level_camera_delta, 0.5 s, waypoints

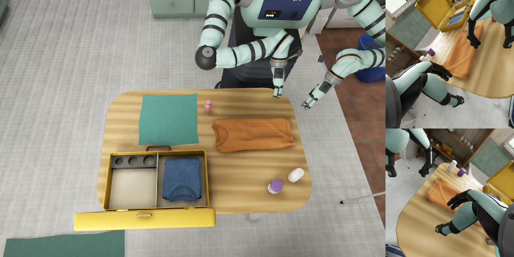R 364 863 630, 17 98 8, -17 10 -98, 53, tips 13 7 105, 18 72 105, 3 72 105. L 486 864 582, -9 98 17, 55 -10 83, 52, tips 13 -7 104, 18 -71 105, 3 -72 105. Base. Camera 981, 0 89 46, 100 -1 0

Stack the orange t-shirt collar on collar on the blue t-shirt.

R492501498500500499500t500500500i500500500m500499500 L491500498500500499501t500500500i500501500m500501500 B502531465
